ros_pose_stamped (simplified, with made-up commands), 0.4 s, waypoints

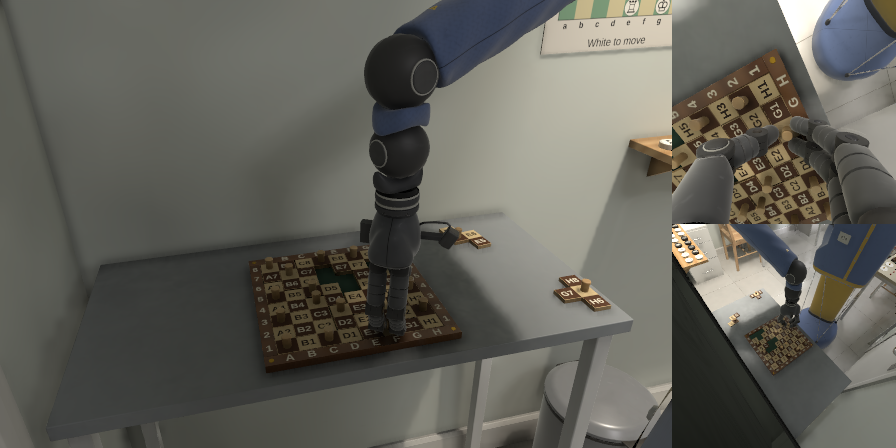R 585 -115 36, 1 1 -100, -63 78 0, 12, tips 0 -18 176, 15 17 178, -15 17 178. Camera 96 300 514, 75 -49 -45, -56 -83 -2
pose: {position: {x: 0.5847, y: -0.1151, z: 0.0355}, orientation: {x: -0.334, y: 0.943, z: 0.003, w: 0.004}}
gripper: {position: 0.0124}
thumb: {thumb_x: 0.0000, thumb_y: -0.0182, thumb_z: 0.1765}
index: {index_x: 0.0152, index_y: 0.0168, index_z: 0.1778}
middle: {middle_x: -0.0152, middle_y: 0.0167, middle_z: 0.1776}

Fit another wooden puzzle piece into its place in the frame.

pose: {position: {x: 0.5829, y: -0.1209, z: 0.0600}, orientation: {x: -0.345, y: 0.938, z: 0.002, w: 0.003}}
gripper: {position: 0.0279}
thumb: {thumb_x: 0.0000, thumb_y: -0.0262, thumb_z: 0.1765}
index: {index_x: 0.0152, index_y: 0.0248, index_z: 0.1778}
middle: {middle_x: -0.0152, middle_y: 0.0248, middle_z: 0.1776}
